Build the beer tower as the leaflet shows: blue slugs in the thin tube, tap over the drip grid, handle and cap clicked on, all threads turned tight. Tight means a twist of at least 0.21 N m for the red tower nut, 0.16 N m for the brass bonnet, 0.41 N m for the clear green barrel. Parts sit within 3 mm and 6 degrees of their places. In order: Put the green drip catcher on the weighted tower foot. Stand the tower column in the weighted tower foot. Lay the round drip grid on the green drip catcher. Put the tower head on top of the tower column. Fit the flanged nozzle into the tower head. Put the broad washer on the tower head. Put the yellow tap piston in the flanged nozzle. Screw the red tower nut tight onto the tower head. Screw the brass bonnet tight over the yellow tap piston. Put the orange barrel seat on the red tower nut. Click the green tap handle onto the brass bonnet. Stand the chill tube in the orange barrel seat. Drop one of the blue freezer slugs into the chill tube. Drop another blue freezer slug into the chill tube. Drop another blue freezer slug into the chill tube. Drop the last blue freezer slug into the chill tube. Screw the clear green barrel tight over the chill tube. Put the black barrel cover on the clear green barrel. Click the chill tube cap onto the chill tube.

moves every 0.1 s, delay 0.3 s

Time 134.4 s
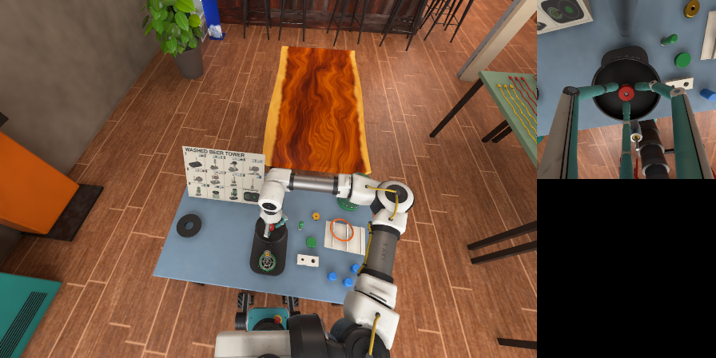C558 R504732333500600500566500425037t500475700i521513700m478513699e591646322

R499499499500434500500
R499499499500434500500e503503499
R499499499500434500500
R499499499500434500500
R499499499500434500500
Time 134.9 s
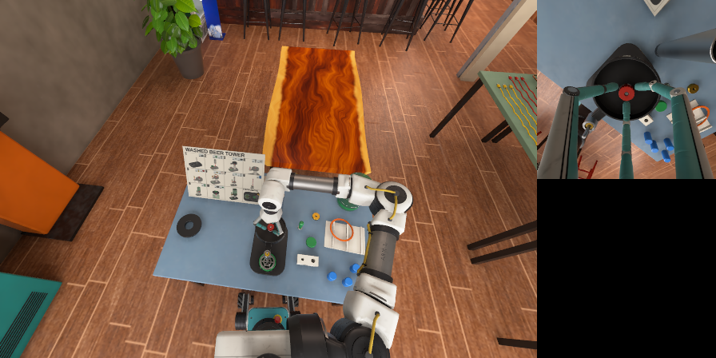C558 R503732333500600500597500526037t500475700i521513700m478513699e591648323

R499499500500434500500e501502500
R499499499501434500500
R499499499501434500500
R499499499500434500500
R499499499500434500500e502502499
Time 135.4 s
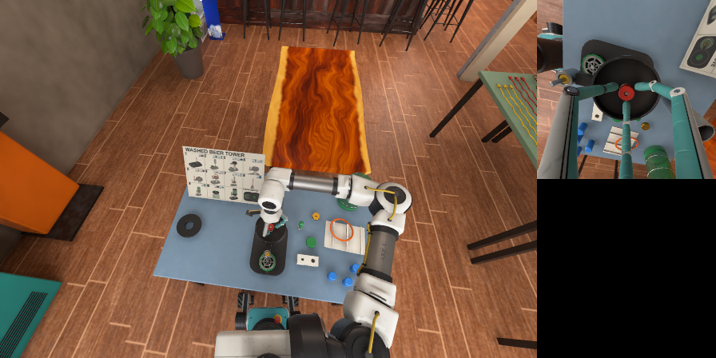C558 R503732334500600499539501592037t500475700i521513700m478513699e591649323

R499500499500434500500
R499499499500434500500
R499499499500437499500
R499499499500454499500
hold
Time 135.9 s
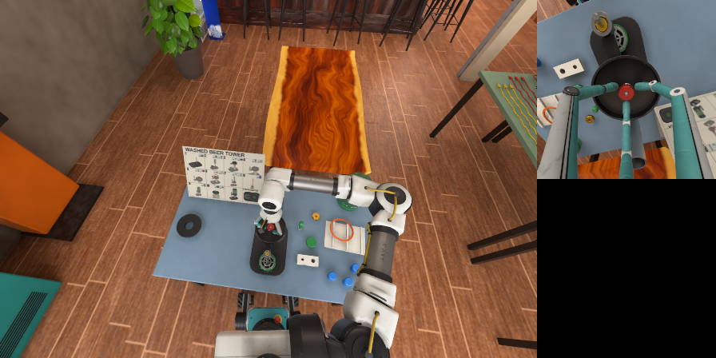C558 R503732334500600500435500576037t500475700i521513700m478513699e591650323

R499499499500492500500
hold
hold
hold
R499498499500501500500t500505500i496497500m504498500
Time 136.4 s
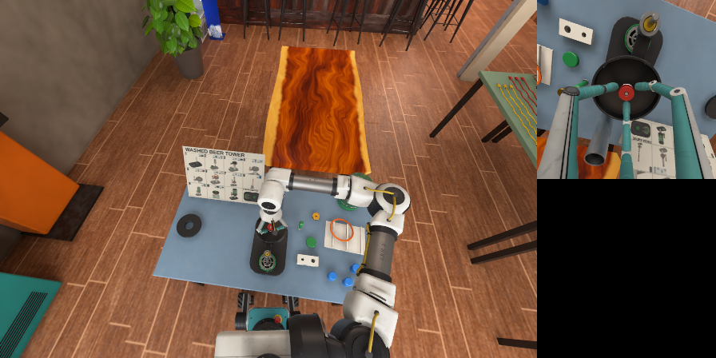C558 R503732333500600500406501534037t500475700i521513700m478513699e591651323

R499498499500506500500m509495500
R499498499500525500500t500505500i496497500e502496499
R499499499500546500500t500505500i495497500m503498500
R499499498500561500500t500504498i494497498m504497498
R499499498500566500500t500512496i486493495m512491495
R499499499500567500500t500517494i479489491m521486491
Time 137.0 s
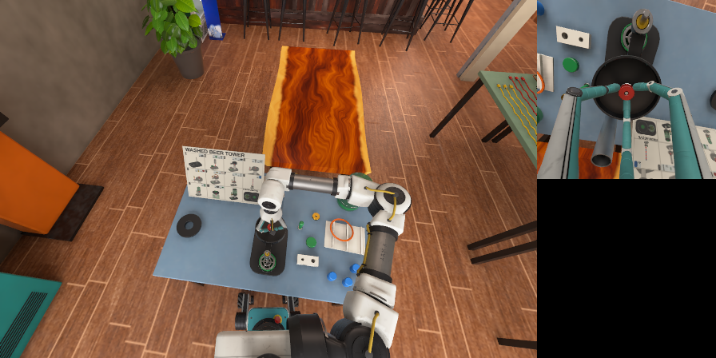C558 R503732333500600499413500550028t500479700i518510700m484511700e591650323

R499499499500567500500t500514496i482491493m518487493e501497499
R499499499500567500500t500512496i483493494m516488493
R499498499500567500500t500513496i482492494m516487493
R499498499500568500500t500512496i483493494m515487493
R499498499500568500500
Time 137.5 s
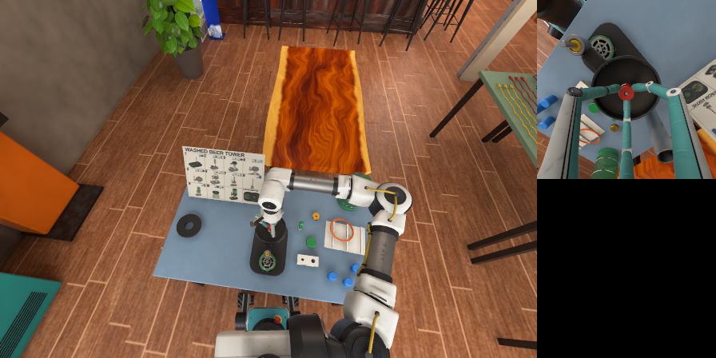C558 R503732333500600499485501599024t500482699i516508699m485510699e591650323

R499499499500568500500e500496499
R499498499500567500500
R499498499500567500500
R499498498500567500500
R499498498500568500500
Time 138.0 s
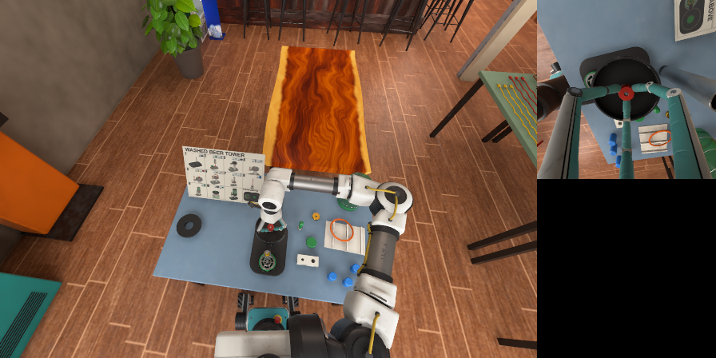C558 R503732333500600500577501564024t500482699i516509699m484510699e591649322

R499498499500568500500e501496499
R499498499500568500500t500513496i482492493m517487493
R499498499500567500500t500512496i483493494m516488493
R498498499500567500500
R498498499500567500500m516487493e499497500
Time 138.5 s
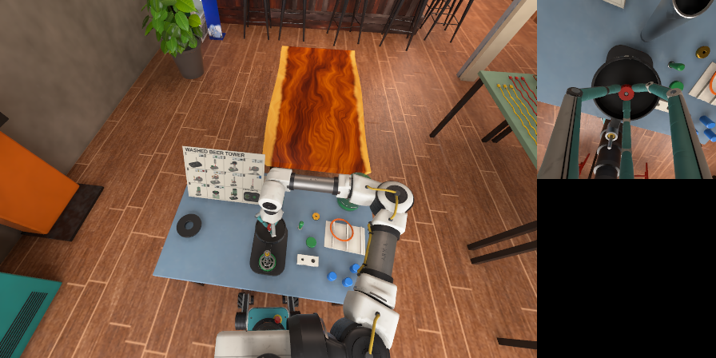C558 R503732333499600500594501467024t500482699i516509699m484510699e591647322

R498498499500568500500
R499498499500568500500
R499498499500568500500t500514496i481491493m518486492e500495499
R499498499500567500500t500516495i478490492m520484491
R498498499500567500500t500514496i481491493m518486492
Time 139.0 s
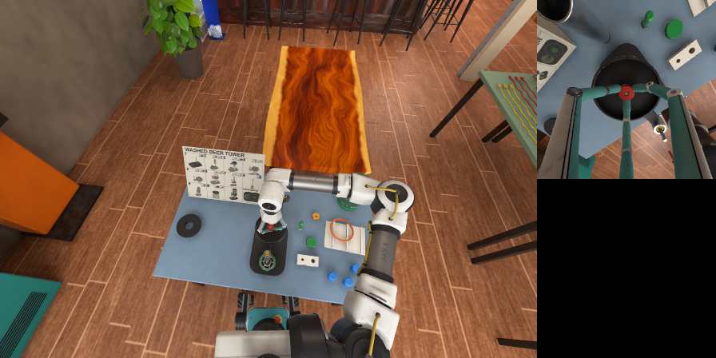C558 R503732333500600500510500401024t500482699i516509699m484510699e590646322

R499498499500567500500t500512497i483493494m516487493
R499498499500568500500e500494499
R499498499500565500500
R499498499500549500500t500512496i484493494
R499498499500530500500
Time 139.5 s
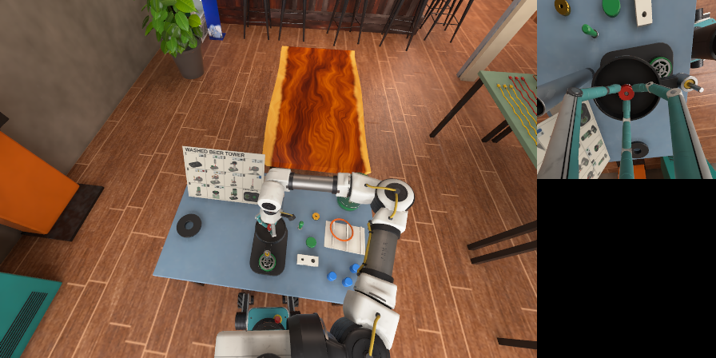C558 R503732333500600500420500440024t500482699i516509699m484509699e590644323

R499498499500517500500
R499498499500513500500
R499498499500512500500
R497498498500511500500e499490499
R495499495499509500500
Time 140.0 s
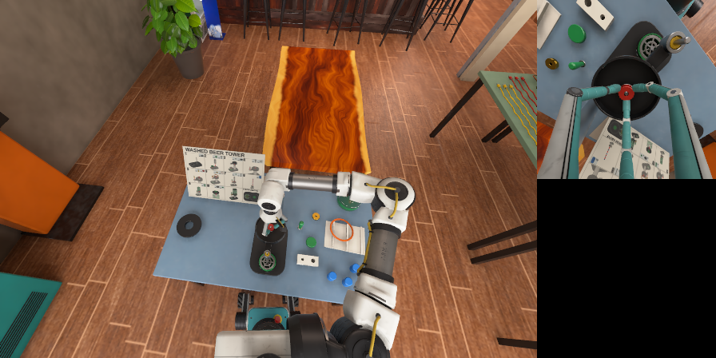C558 R503732333500600500400500493024t500482699i516509699m484509699e589642323

R498498497500510500500e473421488
R499498498500511500500t500514496m518489493e465404482
R501497500501513500500t500518494i487493495m525491491e458404478
R501497500500514500500t500519494i485490494m528490490e464432479
R500498501500512500500t499519494i482488493m528487489e475459485
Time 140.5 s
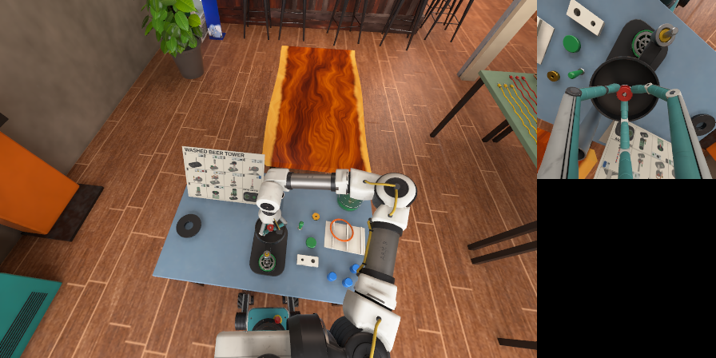C558 R502732332500600499400500510024t500480699i512508698m481506699e586636321

Ri481488492m527486489
Rt499517495i482490492m523486490
Rt499513497i486493495m517489493
hold
Rt499513496
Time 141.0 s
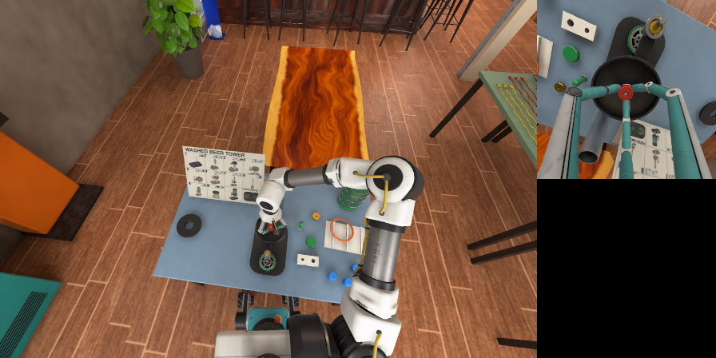C558 R503732333501600500404501526023t500481699i515508699m484509699e571606315

R500498499500500500500t499513496m517488493
Rt499511497i488494496m515490494
R499498499500499500500t500504499i495497498m506496498
R499498499500498500500t500499500i500499500m499500500
R499498499500493500500t500499500i501500500m499500500
R499498499500486500500t500498500i501501500m499501500
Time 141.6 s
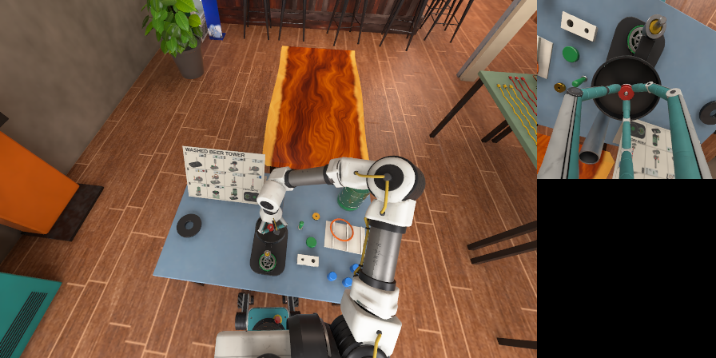C558 R504732333500600500404500526024t500481699i516509699m484509699e572605314

R499499499500470500500t500498500i502501500m499501500
R499499499500453500500t500496500i503502500m497502500
R500500499500440500500e521527509
R499499499501436500500i503502500
R499499499501435500500
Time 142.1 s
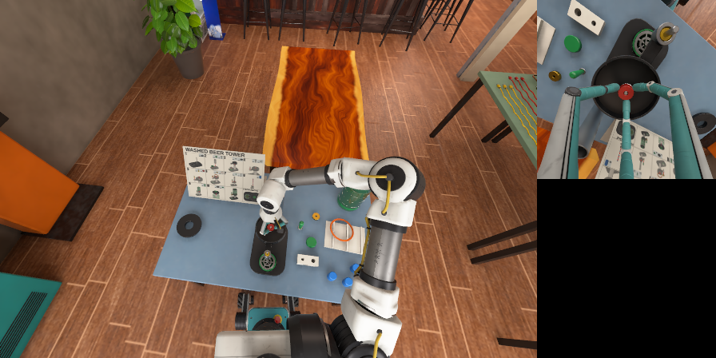C558 R504732333500600500400500502030t500478699i518510700m482511700e573607315

R499499499501434500500
R499499499500434499500
R499499499500434500500
R499499499500434500500
R499499498500434500500e509516503
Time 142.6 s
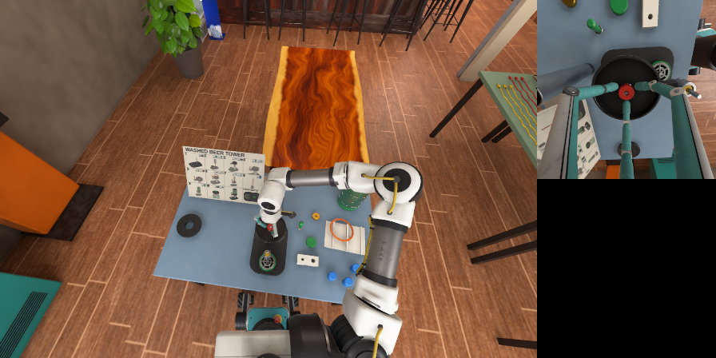C558 R503732334500600500435500424036t500475699i521512700m479512700e580617318

R499499499501434500500
R499499499501434500500
R499499499501434500500e507511501
R500499499500434500500
R499499499500434500500
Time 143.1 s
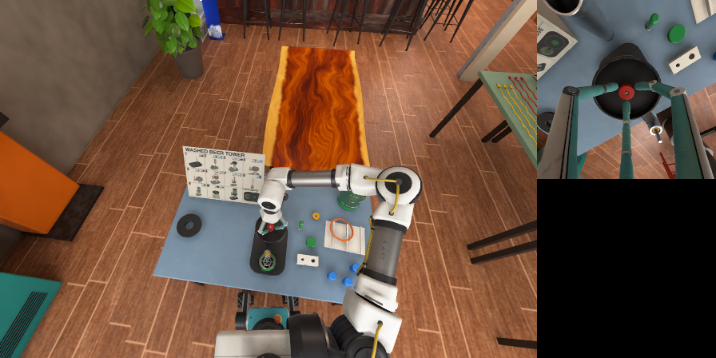C558 R503732334500600500529500404036t500475699i521512700m479512700e584625320

R499499499500434500500
R499499499501434500500e504510501
R499499499501434500500
R499499499501434500500
R499499499500434500500
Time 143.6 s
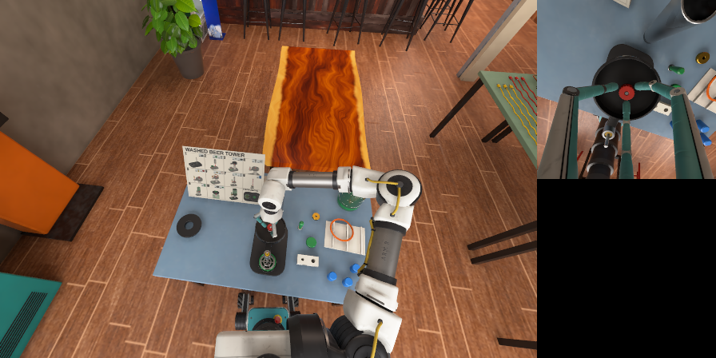C558 R503732333499600500597500474036t500475699i521512700m479512700e586630321

R499499499500434499500e504509500
R499499499500434499500
R499499499500434500500
R499499499500434500500e505508500
R500500499500434500500
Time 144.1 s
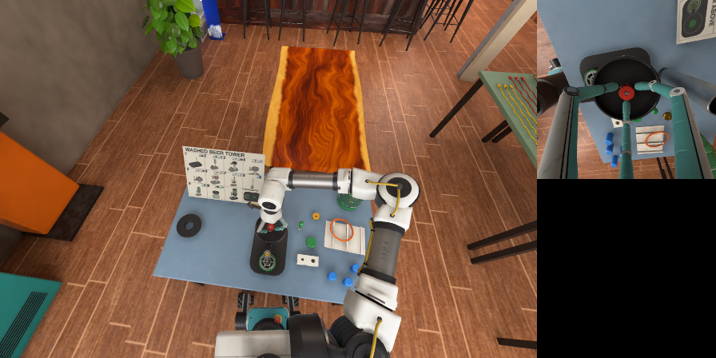C558 R503732333500600500573501568036t500475699i521512700m479512700e588634321

R499499499500434500500
R498499499500434500500e504507500
R499499499500435500500
R499499499501442500500
R499499499501453500500
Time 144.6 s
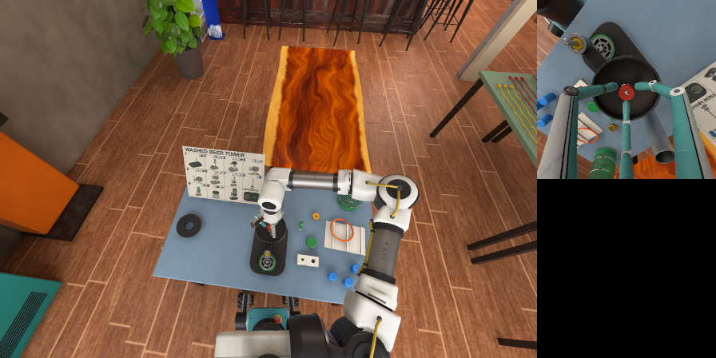C558 R503732333500600500482500598036t500475699i521512700m479512700e589637322

R499499499500461500500
R499499499500466499500e503522502
R499499499500477499500e504525502
hold
hold
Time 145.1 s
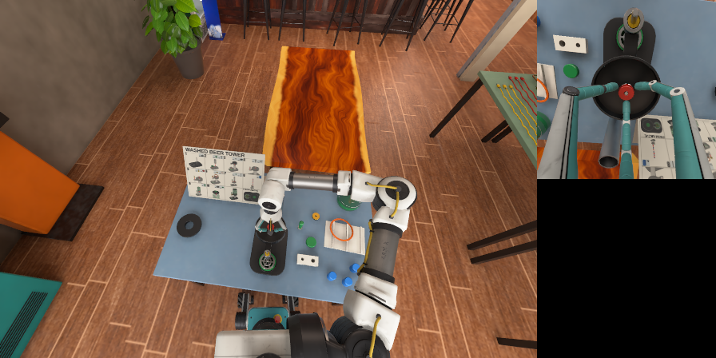C558 R503732334500600500412500548036t500475699i521512700m479512700e589640322

hold
R499499499
Rt500503500i497498500m503499500
R499500499500501500500t500508500i495497500m504497500
R499501499500506500500t500505500m504497500
